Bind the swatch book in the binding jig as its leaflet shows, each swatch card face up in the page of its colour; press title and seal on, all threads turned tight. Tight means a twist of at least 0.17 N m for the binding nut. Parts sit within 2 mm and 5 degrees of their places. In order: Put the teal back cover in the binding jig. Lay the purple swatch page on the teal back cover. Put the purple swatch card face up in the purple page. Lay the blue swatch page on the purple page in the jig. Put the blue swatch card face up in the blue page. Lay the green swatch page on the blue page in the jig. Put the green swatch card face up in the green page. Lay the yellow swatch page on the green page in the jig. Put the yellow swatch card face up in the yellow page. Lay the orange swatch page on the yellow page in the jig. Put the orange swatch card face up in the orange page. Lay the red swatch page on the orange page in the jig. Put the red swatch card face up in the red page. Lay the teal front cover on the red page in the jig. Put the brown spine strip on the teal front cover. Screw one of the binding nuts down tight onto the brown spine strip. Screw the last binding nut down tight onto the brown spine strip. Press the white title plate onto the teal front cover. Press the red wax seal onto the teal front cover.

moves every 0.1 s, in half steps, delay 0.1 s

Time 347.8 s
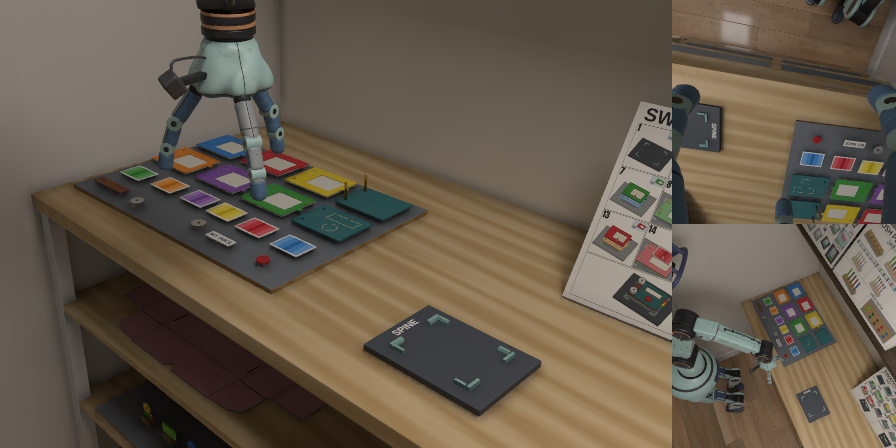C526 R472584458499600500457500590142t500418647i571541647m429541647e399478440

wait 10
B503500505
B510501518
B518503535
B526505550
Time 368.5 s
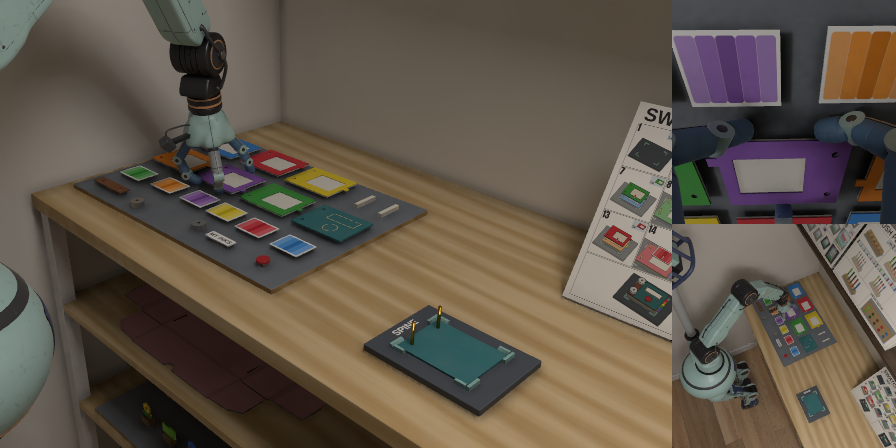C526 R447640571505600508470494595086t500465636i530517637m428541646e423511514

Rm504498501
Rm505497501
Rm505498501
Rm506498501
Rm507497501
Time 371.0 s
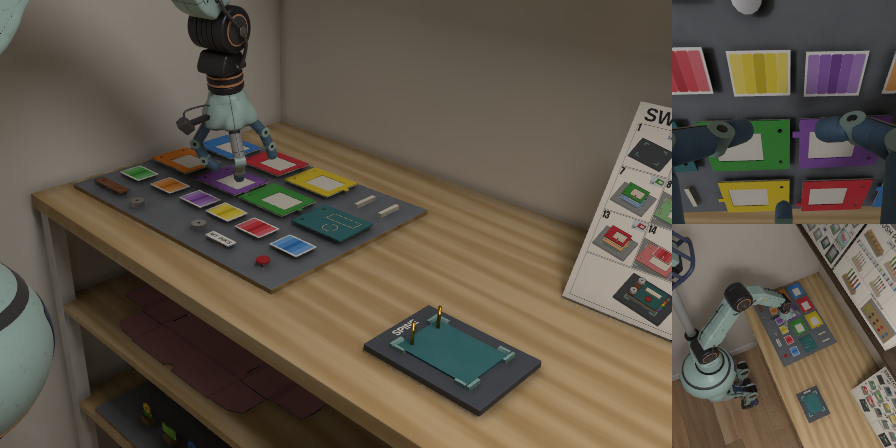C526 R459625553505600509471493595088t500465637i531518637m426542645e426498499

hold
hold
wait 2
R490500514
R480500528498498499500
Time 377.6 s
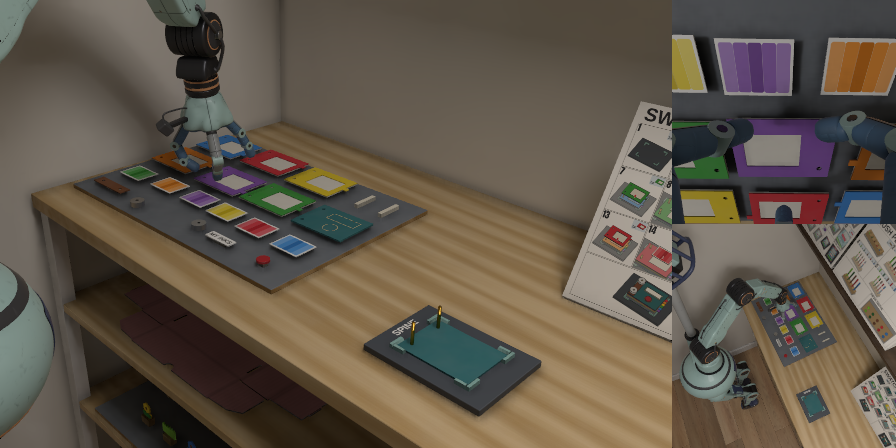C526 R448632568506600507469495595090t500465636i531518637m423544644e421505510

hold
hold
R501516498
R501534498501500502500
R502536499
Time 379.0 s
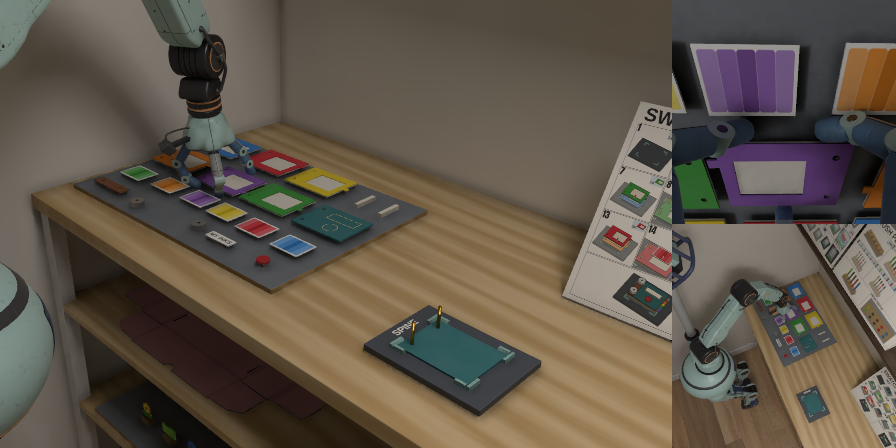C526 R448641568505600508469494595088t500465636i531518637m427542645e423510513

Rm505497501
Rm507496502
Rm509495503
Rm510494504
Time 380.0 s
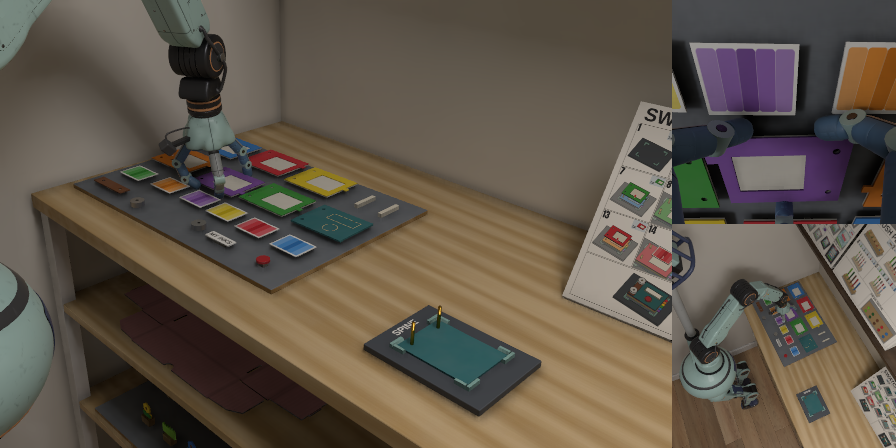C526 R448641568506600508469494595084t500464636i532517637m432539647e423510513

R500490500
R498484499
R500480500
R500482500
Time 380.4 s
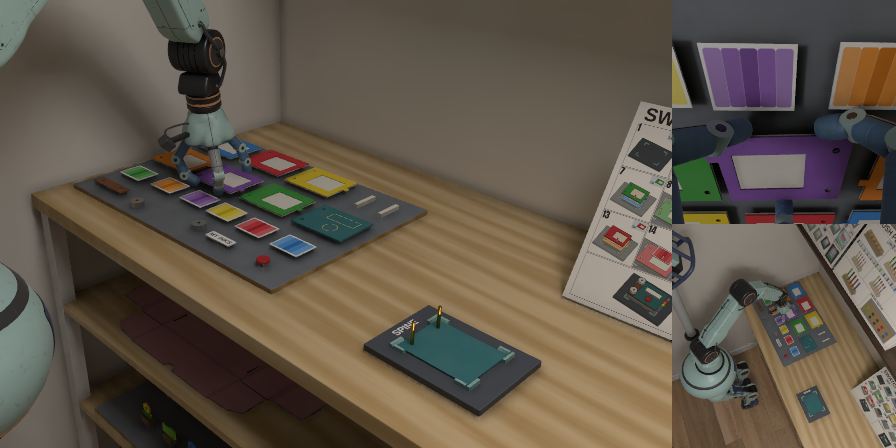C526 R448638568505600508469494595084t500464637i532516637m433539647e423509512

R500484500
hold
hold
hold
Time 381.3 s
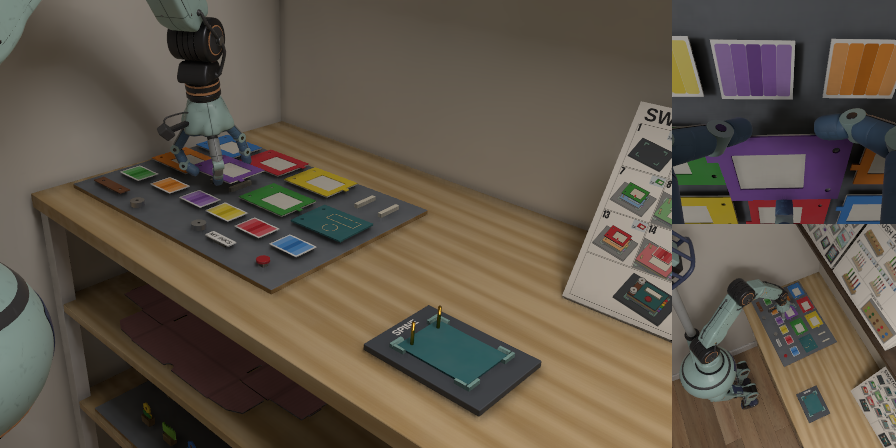C526 R448633568505600508469494595084t500464637i532516637m433539647e422506510

R500466500
R500472500
R500484500
hold
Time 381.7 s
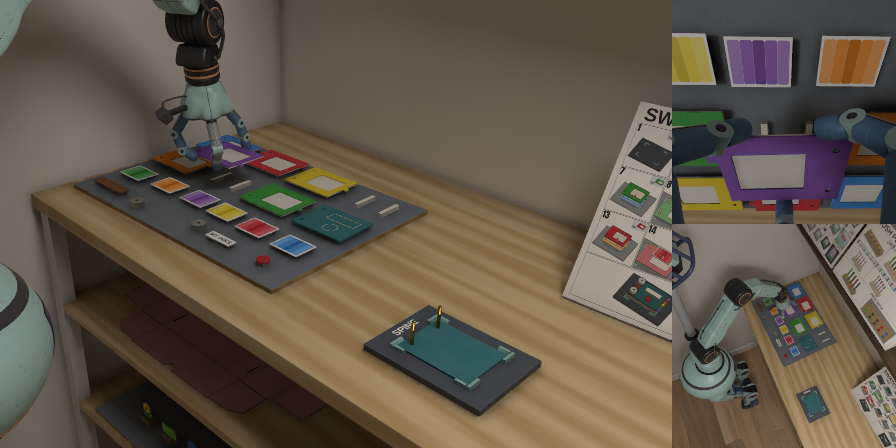C526 R448626568505600508469494595084t500464637i532516637m433539647e420502507

hold
hold
R510500486
R521500468
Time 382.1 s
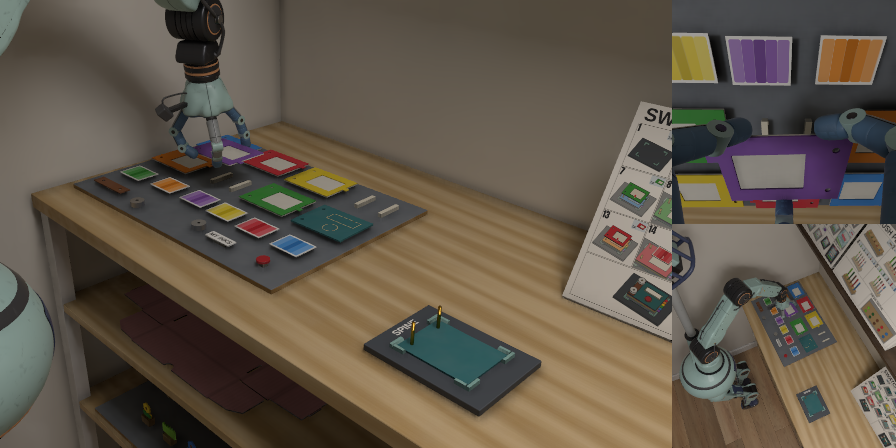C526 R448625568505600508468494595084t500464637i532516637m433539647e420501506

R534500451500502500500
R540500438
R549500426
R556500416499502498500
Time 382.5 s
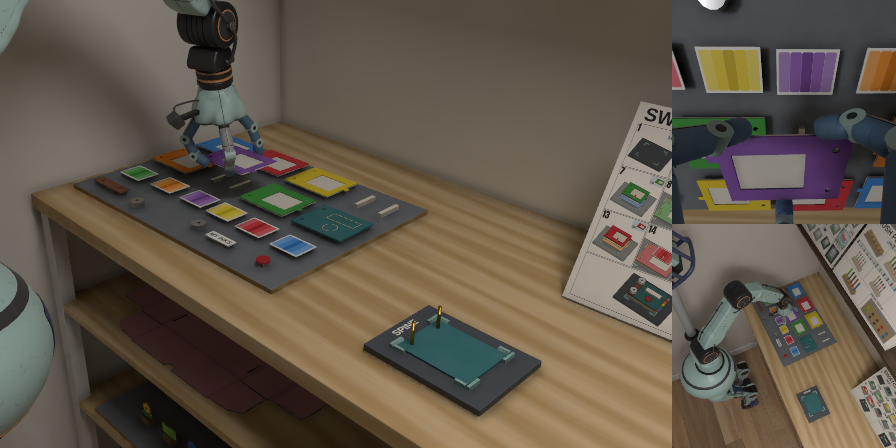C526 R456625556505600508469494595084t500464637i532516637m433539647e423499502

R559498412
R557500412
R557500412
R560500410498502499500
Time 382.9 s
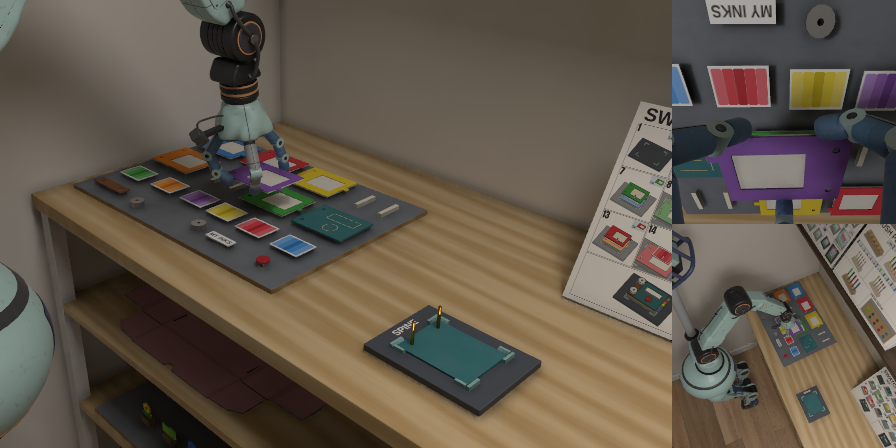C526 R469625537506600508470494595084t500464637i532516637m433539647e428495493

R559500412
R559500412
R557500412501502498500
R557500412
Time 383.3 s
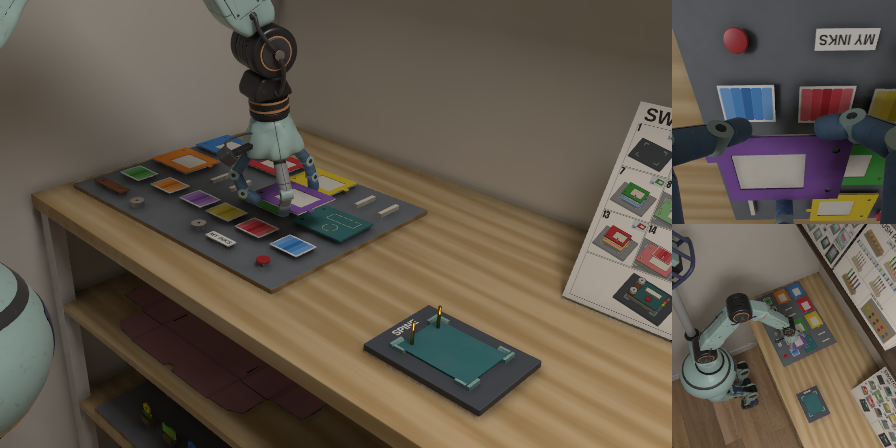C526 R482625518506599508471494596084t500464637i532516637m433539647e434493484

R557500412498502499500
R557500412498502499500
R559500412
R559500412499502498500
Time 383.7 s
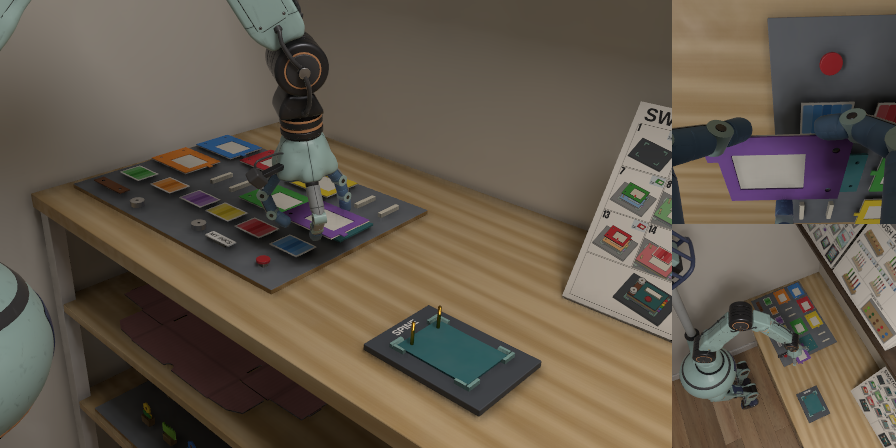C526 R495625499506599509472493596084t500464637i532516637m433539647e440494475

R557500412
R557500412498502499500
R560500410498502499500
R557500412
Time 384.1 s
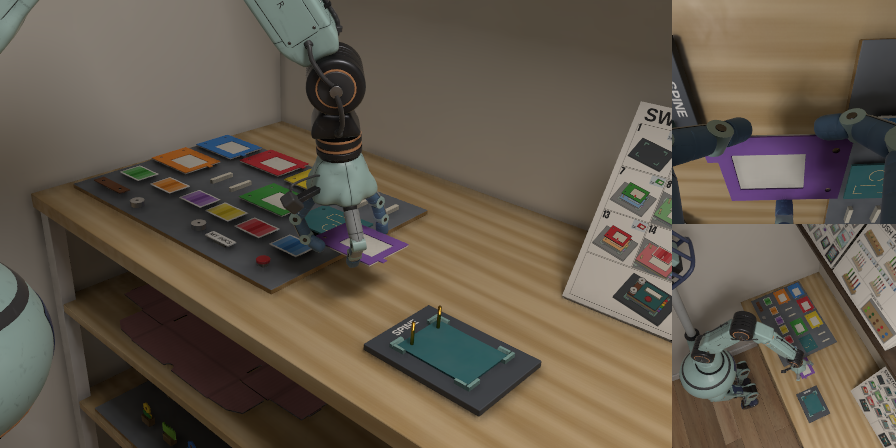C526 R508625480507599508473494596084t500464637i532516637m433539647e447496467

R557500412498502499500
R557500412
R559500412501502498500
R557500414501502498500
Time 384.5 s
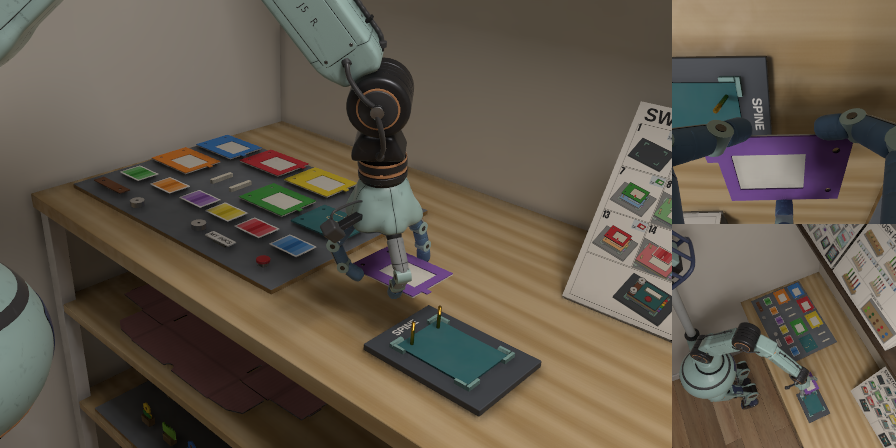C526 R521625460507599508474494596084t500464637i532516637m433539647e454500458

R551500420
R543500433498502499500
R535500447
R525500463
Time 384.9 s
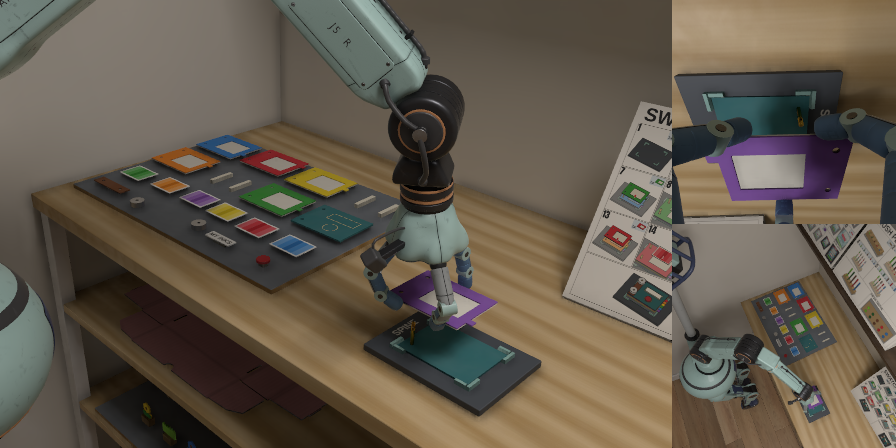C526 R531625444507599508476494597084t500464637i532516637m433539647e460506449

R513500481
hold
R500500500
hold
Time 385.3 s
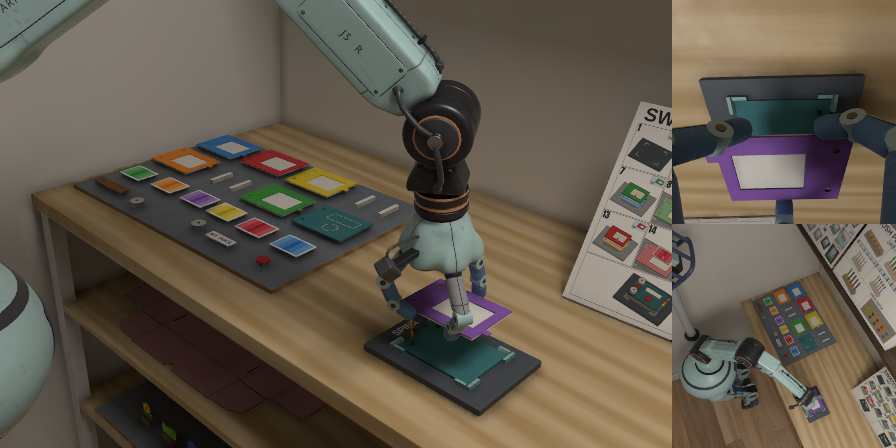C526 R534625441507599508476494597084t500464637i532516637m433539647e462509446

hold
R501512502
R501526502
R502530501501502498500
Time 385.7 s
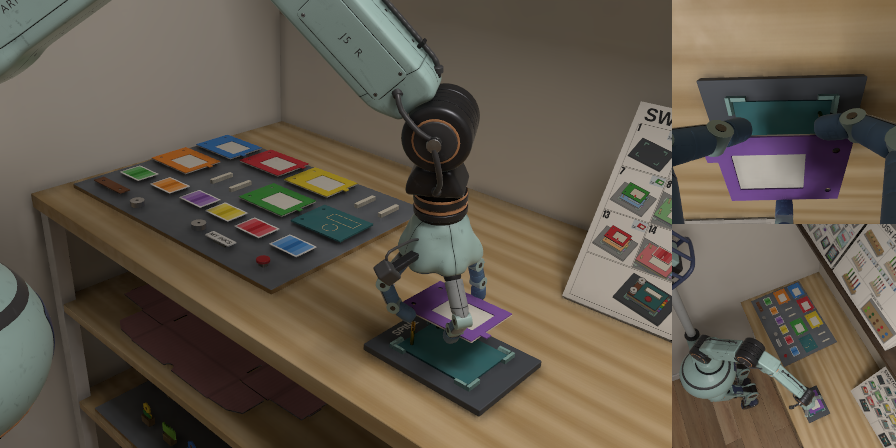C526 R534627441507599508476494597084t500464637i532516637m433539647e463509446

R502524501
R502514501
hold
hold
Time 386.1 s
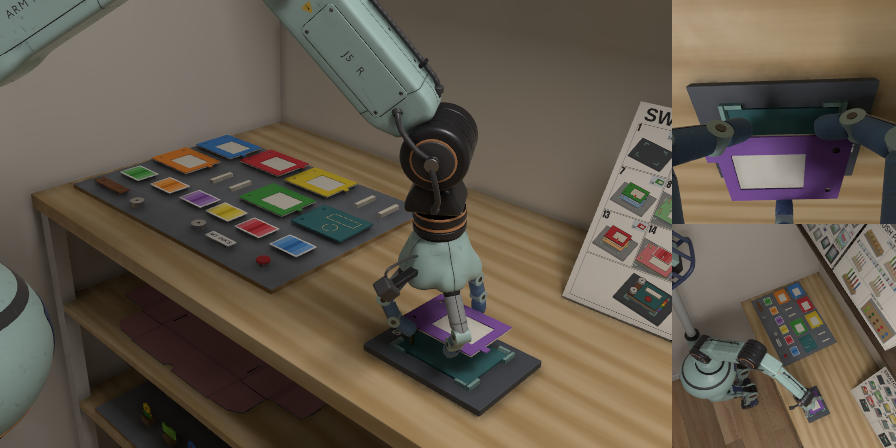C526 R535631441508599508476494597084t500464637i532516637m433539647e465512446

hold
R498500501
R498502501
R498504499
R500508500
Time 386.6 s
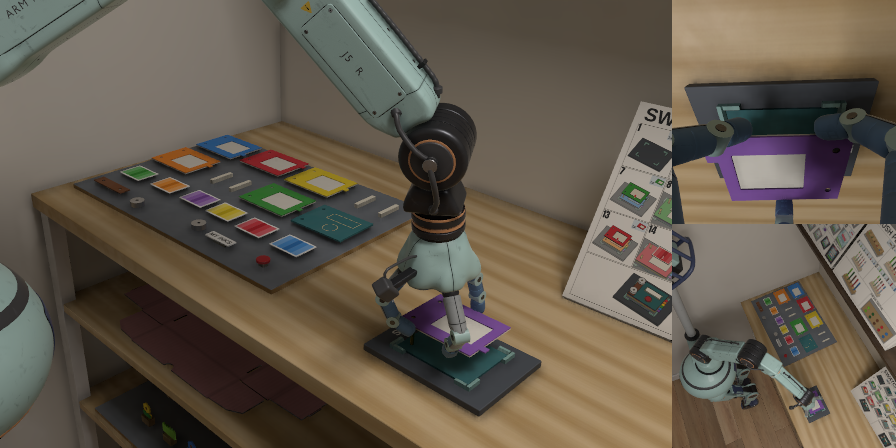C526 R534632441508599508476494597084t500464637i532516637m433539647e465512446

R500510500
R500510500
R500516500
R500522500
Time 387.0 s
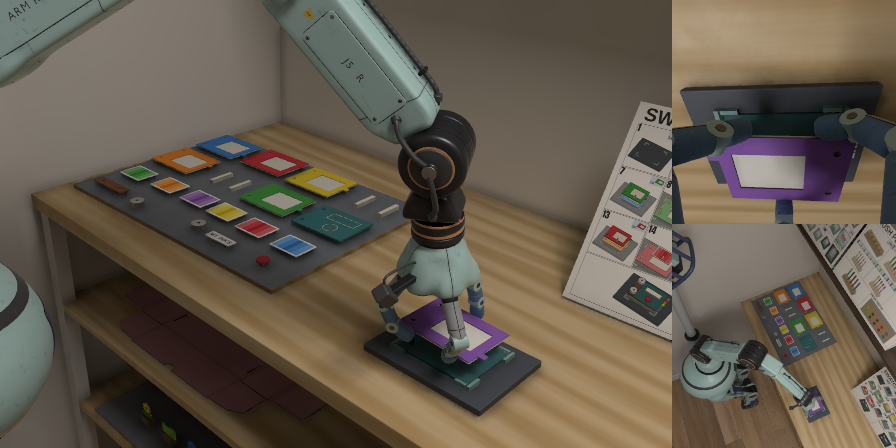C526 R534634441508599508476494597084t500464637i532516637m433539647e465513446

R500526500
R500526500
R500518500m498501499
R498510499m496501498
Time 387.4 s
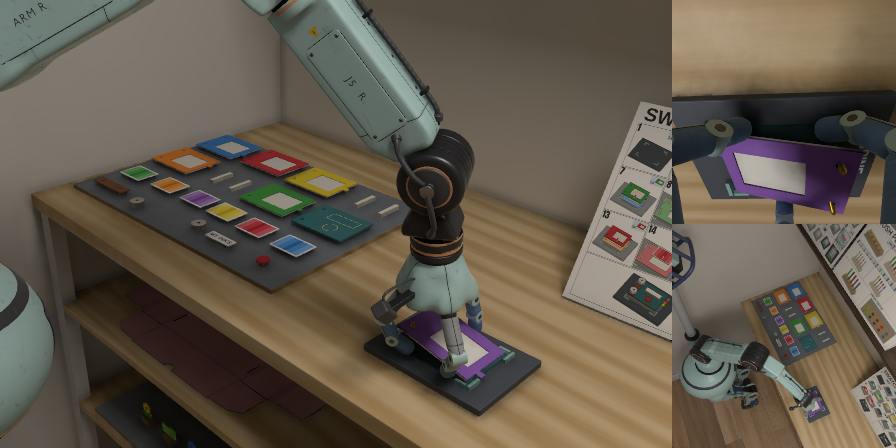C526 R534639441508599508477494597084t500463637i531518637m434539648e467516446

Rm495501497
Rm497499498
Rm500498499
Rm502499501
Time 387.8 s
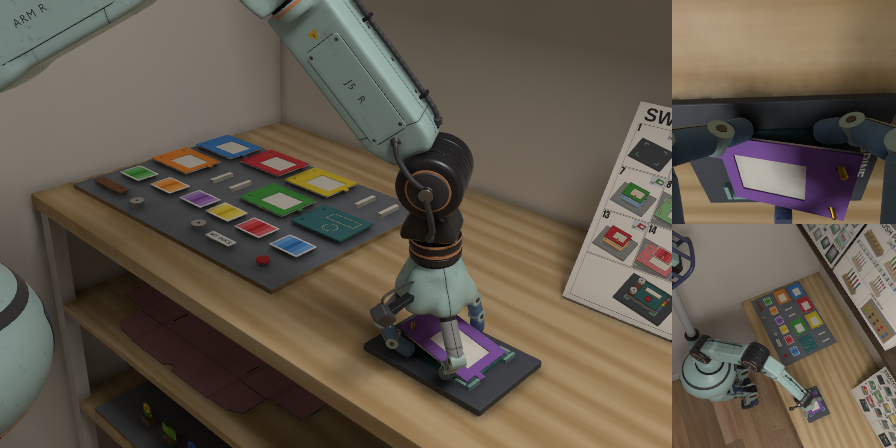C526 R534640441508599508477494597085t500465637i529517636m429540645e468517446

Rm498503500
Rm502502502
hold
Rm498502500
Rm495502498
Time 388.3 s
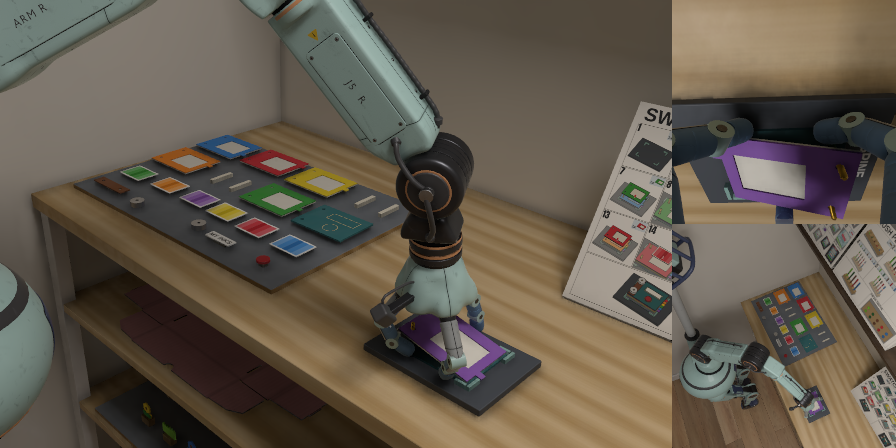C526 R534640441508599508477494597085t500465637i529517636m429542646e468517446

Rm493503497
Rm496501498
hold
hold
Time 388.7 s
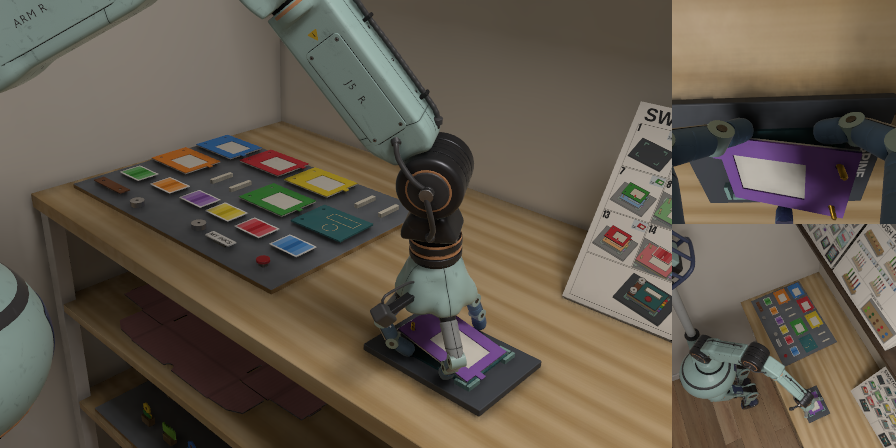C526 R534640441508599508477494597089t500465637i529517636m423544643e468517446

hold
R499500498m500500501
R497496497
R497490497
R498482499
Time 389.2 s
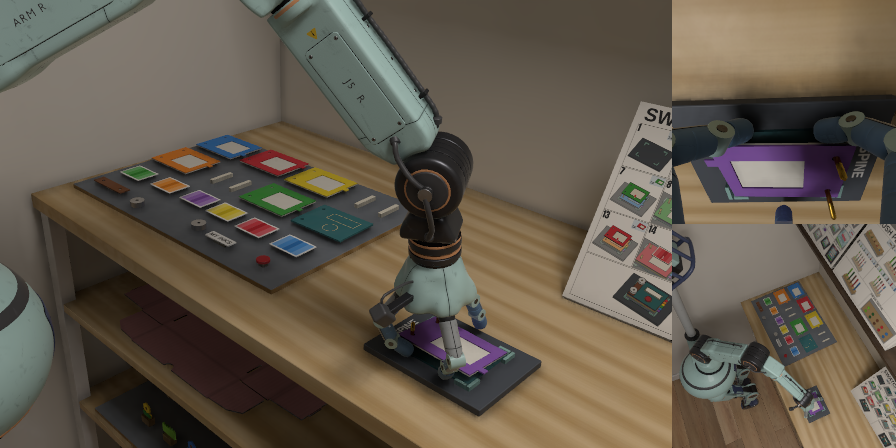C526 R534639441508599508477494597090t500465637i530517637m423544644e467516446

R500482500m501500500
R500488500
R501494498
hold
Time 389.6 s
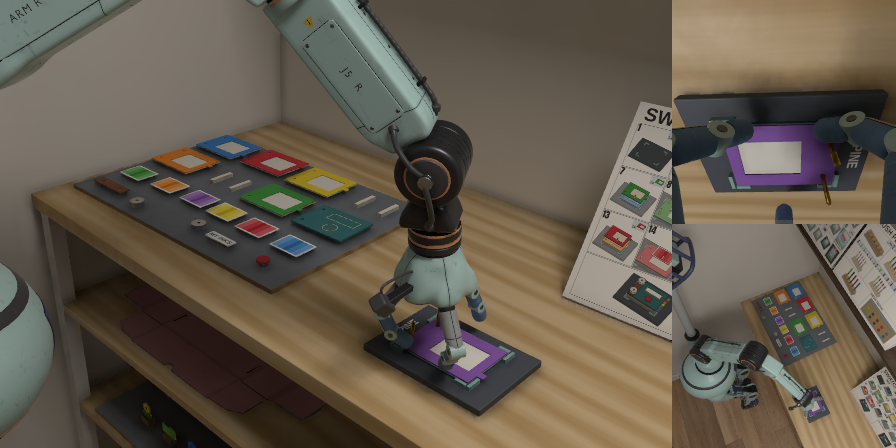C526 R534636441508599508476494597089t500465637i530517637m424544644e466514446

R500500500
hold
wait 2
R500482500t500499501i501501501m515491503
R498464501
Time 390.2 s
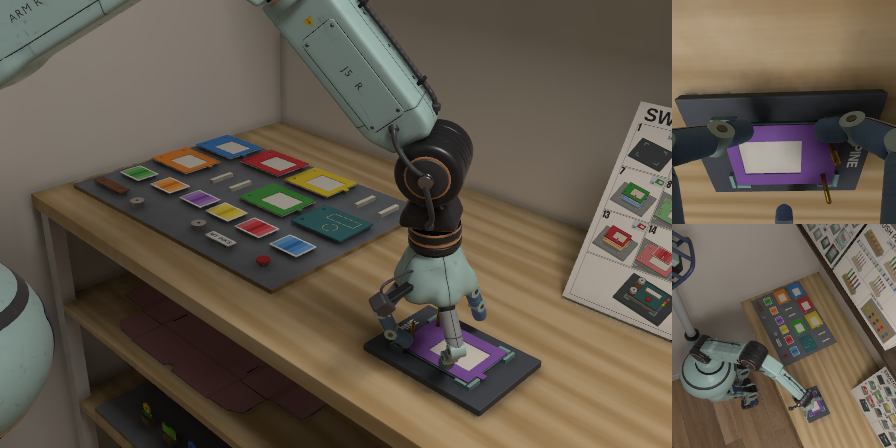C526 R533636440508599508476494597089t500465637i530517637m424544644e466514446

R488452515501502502500m513492502
R475452532501504502500m510494500
R458470555499506502500m509495500
R444490576498508501500m509495500
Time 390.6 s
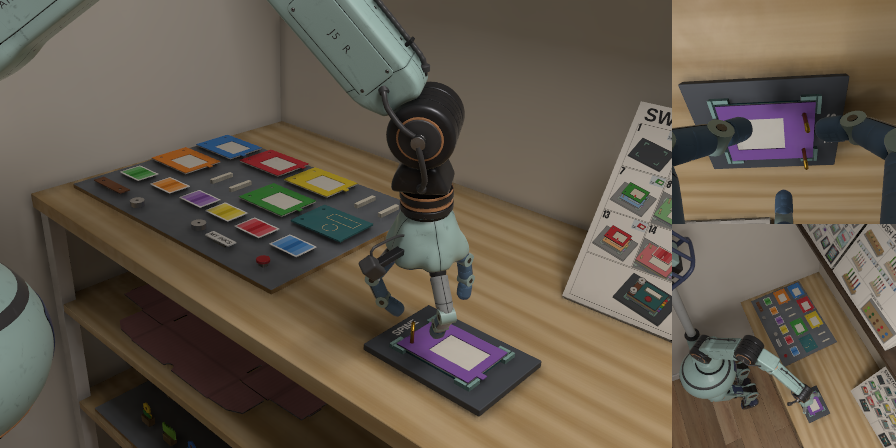C526 R530626445508599508479494597077t500464637i531518638m441534647e461507448

R438498585498508501500t500497504m510495500
R436500584499508504500m509495500
R434500584501510504500m509495500
R436500584499510502500t500499501m510494500
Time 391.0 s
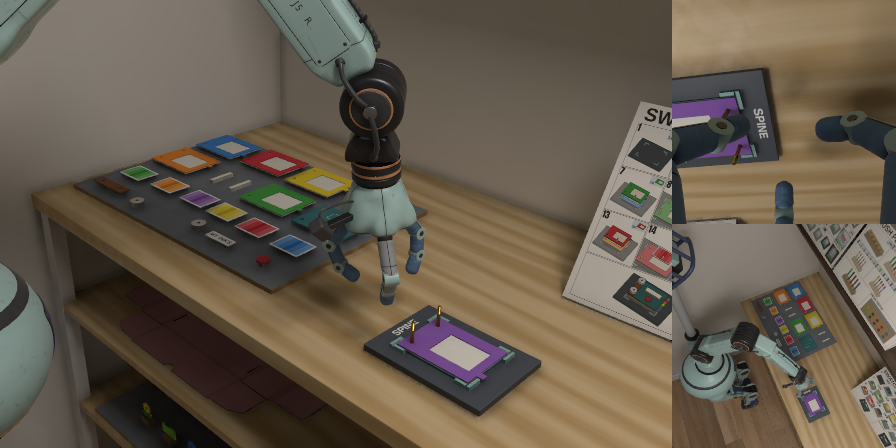C526 R515625463507600506485495599071t500461641i531518638m452528647e453499458

R435500586499510502500m510494498
R435502586499510504500m510494494
R436502584501508504500t500501500i499499500
R436502584501508504500t500508497i492495497m507496500
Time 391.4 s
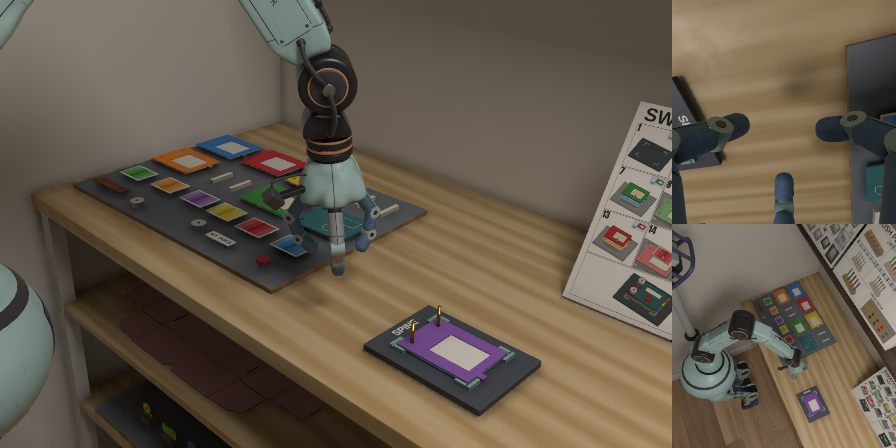C526 R501626482506600504493496600062t500461641i531518638m465521644e446495467

R436504584499510504500t500502498i501500500m501499498
R435506586499510502500t500505498i496498498m506497498
R433506586501508502500t500508498i490494496m515491493
R436506582501508504500t500498500i503502501m500500496
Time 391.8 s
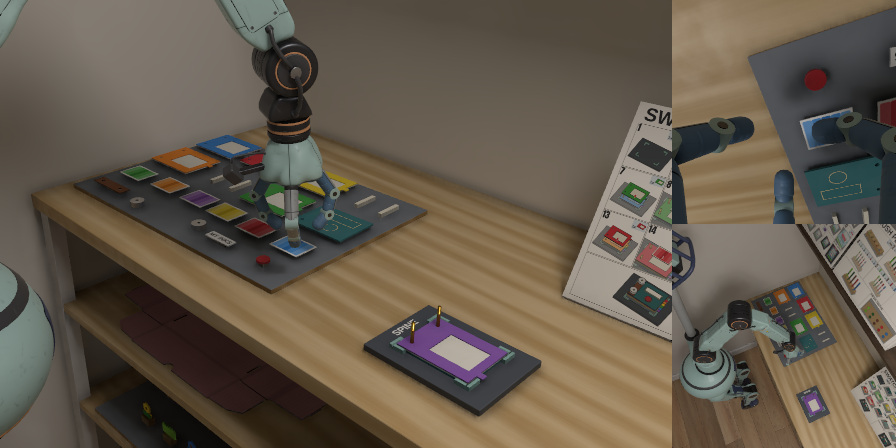C526 R486626500505600503500497600052t500466639i528516636m470518641e439493476

R436508582499510504500t500498500i501501501m499501500
R436508584499510504500t500494499i509505503m492504499
R433508586501510502500
R436506584501510502500
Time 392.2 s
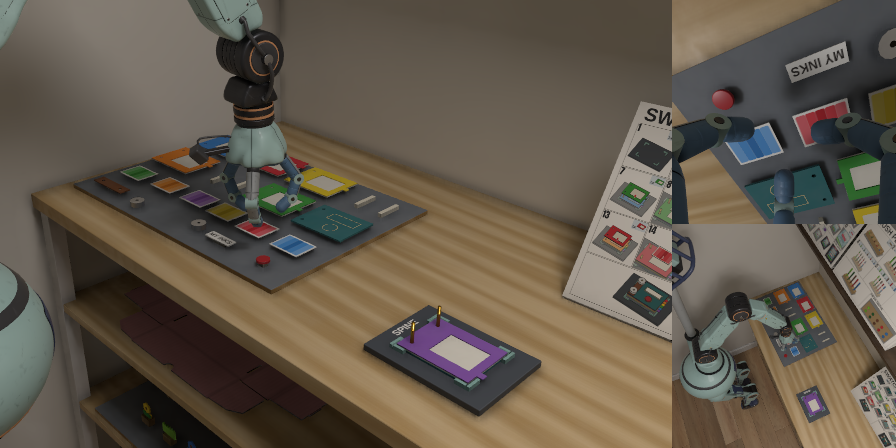C526 R472628518503600501508499600053t500465638i529517637m471517638e433493485

R436506584499508504500
R436508584499508504500
R436508584501510504500
R436508582501510504500
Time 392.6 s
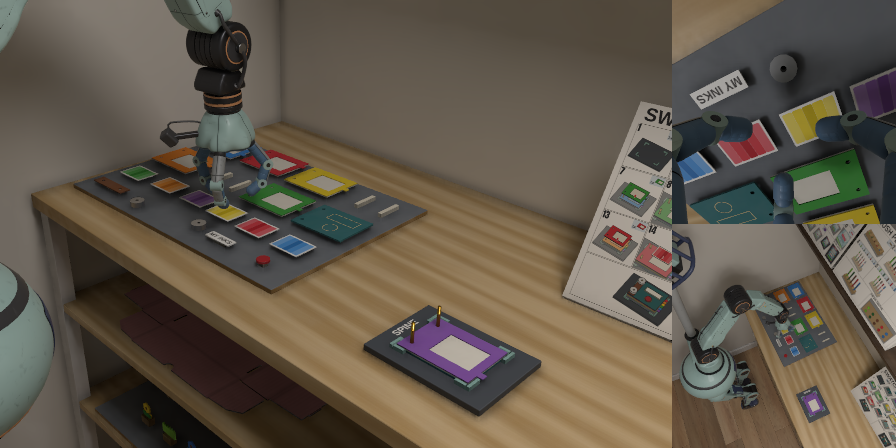C526 R457630536501600500515500599056t500464637i531518637m469518637e427496494

R441506573499508502500t500500499
R449506565499506502500
R461504552501506502500t500501500
R474504536t500500501
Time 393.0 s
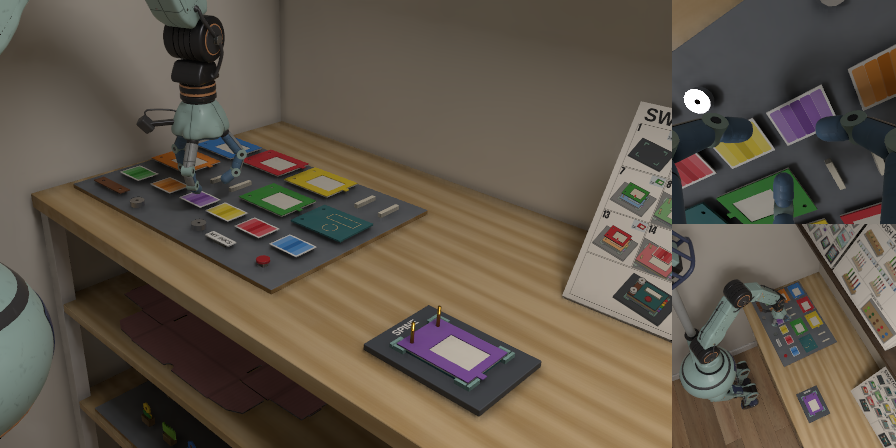C526 R445631552500600499521501598056t500464637i531518637m469518637e422499503

R487502519
hold
hold
hold
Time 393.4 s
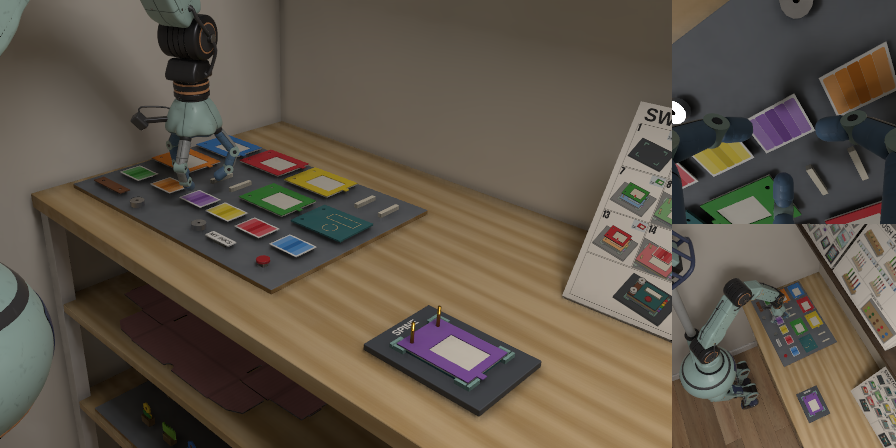C526 R442631555500600499522501598056t500464638i531518637m469518637e421501506

R500500500500502500500
hold
hold
R499516498
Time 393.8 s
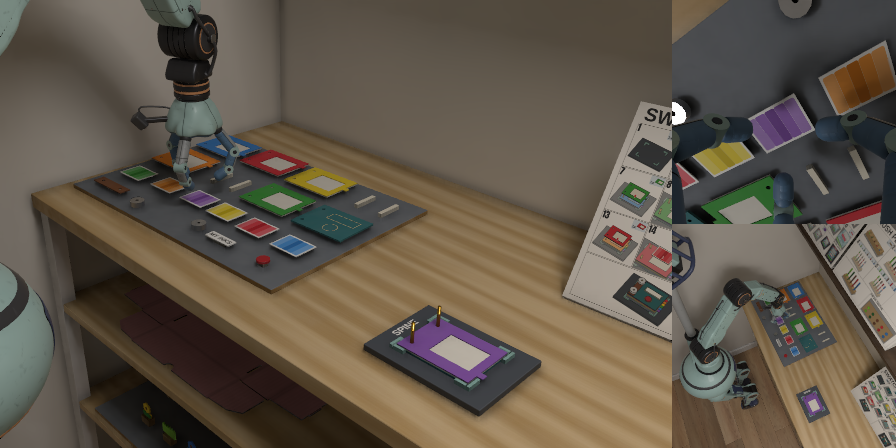C526 R442631555500600500522501597056t500464638i531518637m469518637e421501506

R499534496
R501538496
R501532498500498500500
R500520500
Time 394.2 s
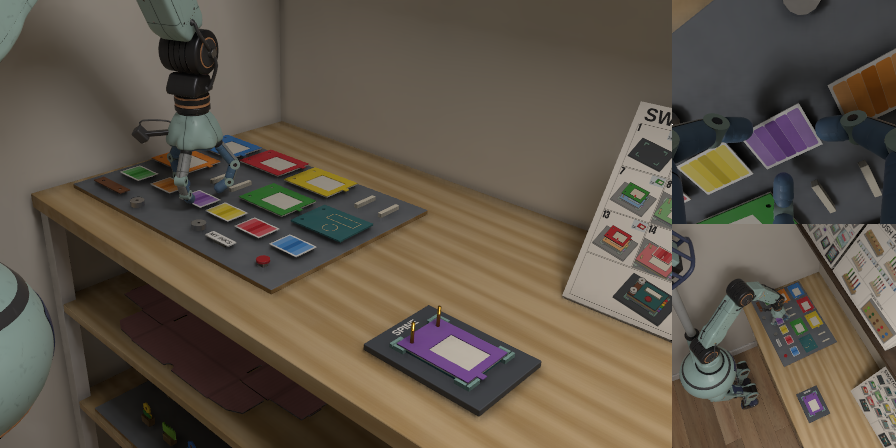C526 R442638555500600499522501597056t500464638i531518637m469518637e422504508

R500510500500500500500
R500504500
R500502500
hold
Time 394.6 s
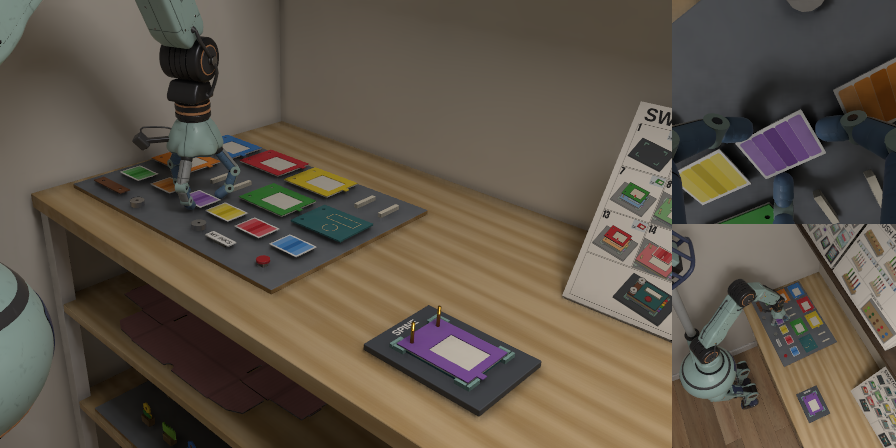C526 R442640555500600499522501598056t500464638i531518637m469518637e423506509

hold
R500502500t500502498i496497495m505498495
Rt500505495
R500502500i496498496m504498496
hold
Rt500500502
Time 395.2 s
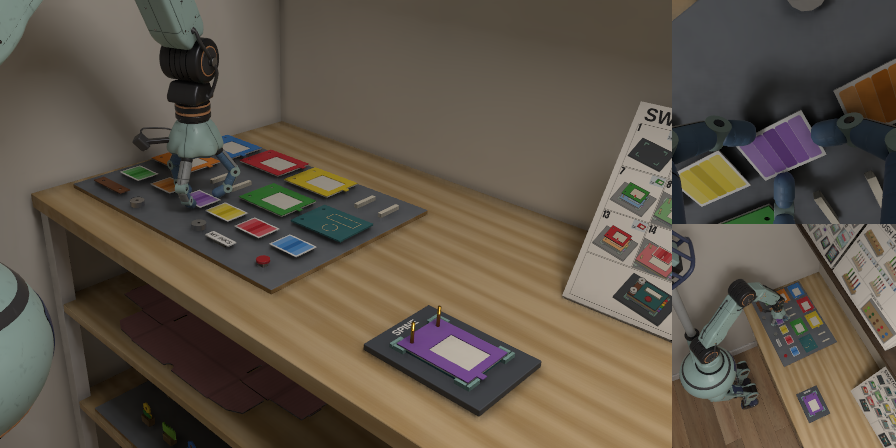C526 R442640555500600499522501598048t500468634i528515633m473516633e423506510

Rt500499503i497498499m503498499
hold
hold
Ri497499499
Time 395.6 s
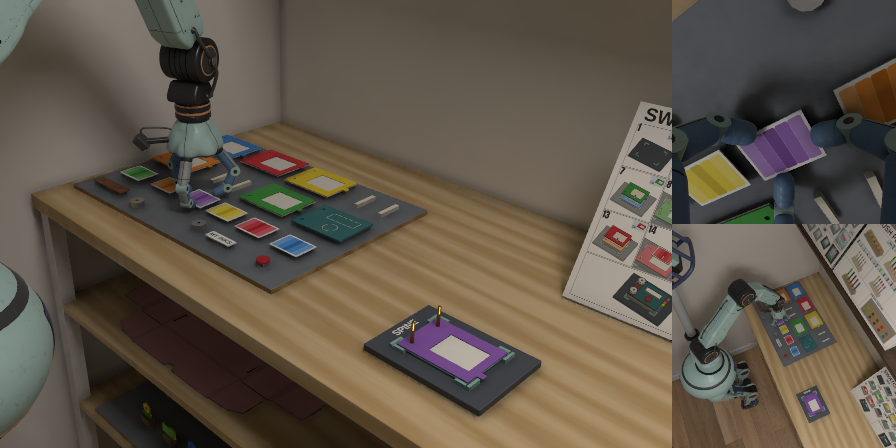C526 R442640555500600499522501598048t500467635i527515633m473516633e423506510

hold
R500500500
R501484498
R503464497t500501500i498499499m502499499
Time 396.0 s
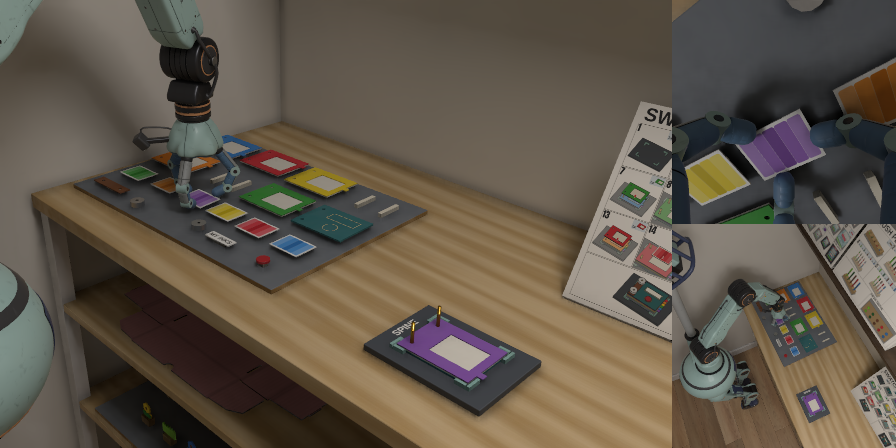C526 R442640555499600499522501598047t500467636i526515633m474515633e423506510

R510446486t500503497i496498498m504498498
R522438473
R544450452
R562470432
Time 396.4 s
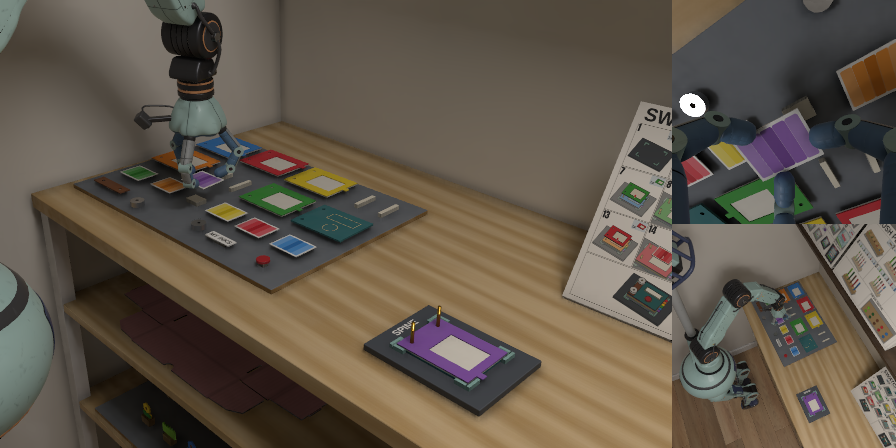C526 R446628550500600500522500598045t500468634i525514632m475515632e421499503

R571486422i499499500
R572496418498502499500
R570500419
R572502418i503502502m497501502
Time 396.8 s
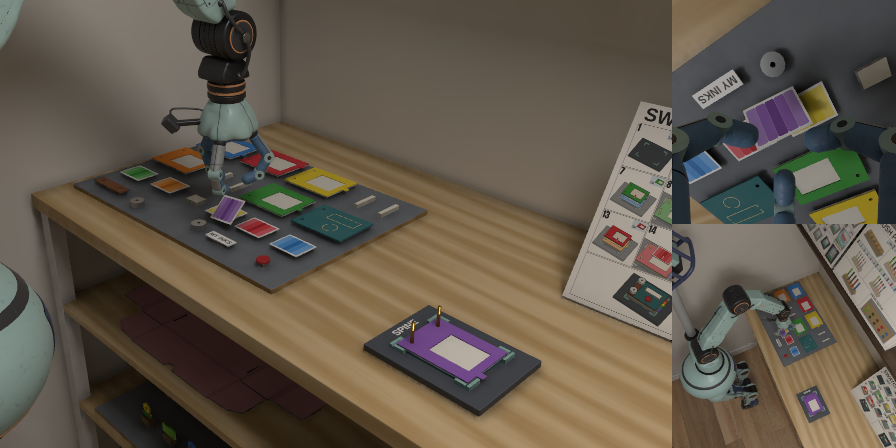C526 R461626533499600500523501597040t500470633i523513631m477514631e427494493

R569500421
R543500449i503502501
hold
hold
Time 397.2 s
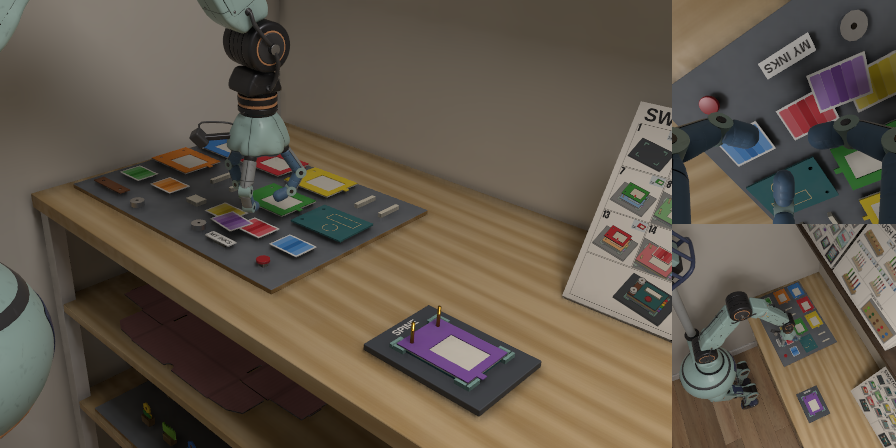C526 R473626520499600500523501597043t500470633i526515633m475515633e433494486

R500500500500500500500t500504499i499499501m501499501
Rt500503500m499501501
Rt500503500
Rt500503500i499499501m498501501
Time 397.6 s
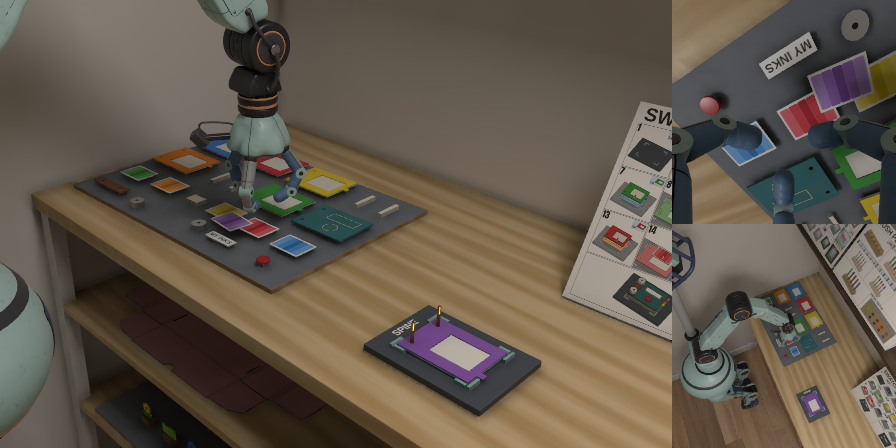C526 R473626520499600500523501597041t500473633i525514633m474515634e433494486

Rt500503500i499499501
Rt500503500
Rt500503500i499500501
Rt500503500i499500501m499501501
Rt500503500i499500501
